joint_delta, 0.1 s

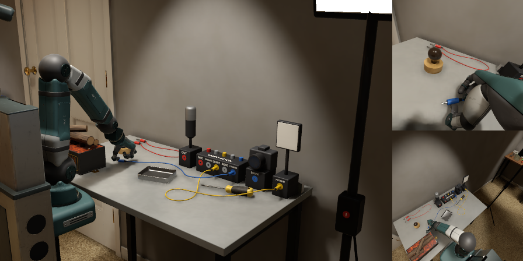R joints -17 -3 143 2 35, 438 147 10, -1 35 -94, 98 -18 -7, 17, tips 17 24 107, 17 70 108, 6 43 74. Torso joints 411. Camera -636 -1294 669, 70 66 -28, 69 -73 1

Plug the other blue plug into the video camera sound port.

R496520506469501499t500500500i500500500m500500500
